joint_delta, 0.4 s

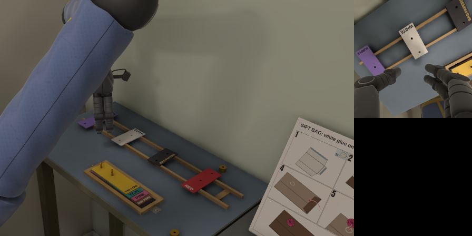R joints 142 7 -110 113 -57 42 -52, 547 146 78, 0 -1 -100, -32 -95 1, 56, tips 0 -40 177, 15 38 178, -15 39 178. Torso joints 386. Base. Camera 90 -1007 775, 46 74 -48, 86 -51 4

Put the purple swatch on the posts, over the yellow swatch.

R499437490432524512335501t500500500i500500500m500500500
